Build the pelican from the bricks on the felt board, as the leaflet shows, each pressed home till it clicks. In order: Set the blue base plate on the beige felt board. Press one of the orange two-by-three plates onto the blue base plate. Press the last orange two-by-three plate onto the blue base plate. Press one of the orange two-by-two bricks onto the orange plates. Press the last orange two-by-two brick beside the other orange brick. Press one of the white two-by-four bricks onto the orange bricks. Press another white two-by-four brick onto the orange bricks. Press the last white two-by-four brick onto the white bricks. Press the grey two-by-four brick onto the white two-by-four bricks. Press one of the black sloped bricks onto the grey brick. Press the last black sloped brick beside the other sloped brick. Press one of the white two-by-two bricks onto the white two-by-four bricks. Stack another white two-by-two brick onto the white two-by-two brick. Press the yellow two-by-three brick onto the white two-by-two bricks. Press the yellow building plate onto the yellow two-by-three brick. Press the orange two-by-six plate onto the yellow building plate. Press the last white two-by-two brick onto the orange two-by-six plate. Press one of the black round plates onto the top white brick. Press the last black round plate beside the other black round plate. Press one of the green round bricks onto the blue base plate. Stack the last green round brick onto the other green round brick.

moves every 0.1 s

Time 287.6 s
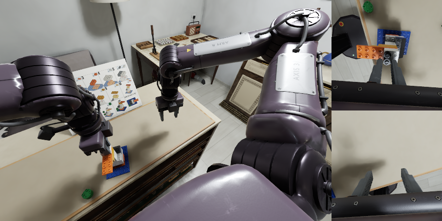C547 R502614347500600500595500532059e571521330 L448599300500600500469500595025e402508244

hold
hold
hold
L500497499
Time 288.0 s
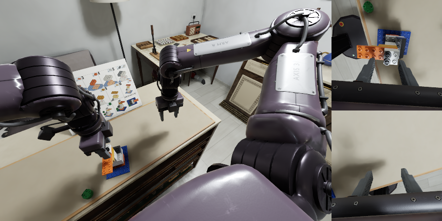C547 R502614347500600500595500532059e571521330 L448599300499600500469500595049e402508244

L499487498e503493495
L497478495500501500500e502488489
L486483483500507499500e491492478
L474495470500513499500
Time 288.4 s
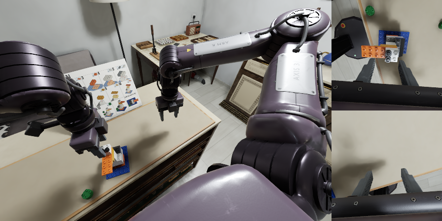C547 R502614347500600500595500532059e570521329 L445592297500600500474500596049e401504238

L467509464500515500500
L467519464500516500500
L469526465500516500500
L472530467500514500500e481514472
